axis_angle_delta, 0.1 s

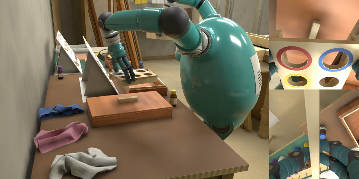R 396 -203 270, 31 -1 -95, -17 98 -6, 6, tips 0 -12 145, 12 12 146, -12 11 146. L 268 426 181, -14 -26 -96, 87 -49 1, 111, tips 0 65 146, 12 -63 147, -12 -63 147. Base. Camera -305 1317 502, 47 -81 -34, -86 -50 0

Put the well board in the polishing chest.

right position: 0.0 -0.1 0.0; rotation: 1.00 -0.07 -0.01 0.1; gripper: 0.0; thumb: 0.0 2.1 -1.1; index: 0.0 -1.9 -0.9; middle: 0.0 -1.8 -0.8
left position: 0.0 -0.1 0.1; gripper: 9.7; thumb: 0.0 -2.7 0.2; index: 0.0 2.1 0.2; middle: 0.0 2.1 0.2
base: 0.1 -1.1 1.6
